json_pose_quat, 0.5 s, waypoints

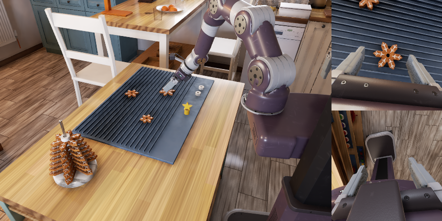R 257 -111 274, 0 0 -100, 0 -100 0, 94. L 448 528 74, 15 60 -79, 97 -24 0, 93. Base. Camera -619 405 693, 80 11 -59, 14 -99 1
{"right": {"position": [0.257, -0.111, 0.274], "rotation": [0.000, 1.000, 0.000, -0.001], "gripper": 0.094}, "left": {"position": [0.448, 0.528, 0.074], "rotation": [0.202, -0.742, -0.584, -0.258], "gripper": 0.093}, "base": [0.000, 0.000, 0.000]}

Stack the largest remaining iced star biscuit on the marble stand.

{"left": {"position": [0.458, 0.542, 0.059], "rotation": [0.198, -0.746, -0.580, -0.261]}}
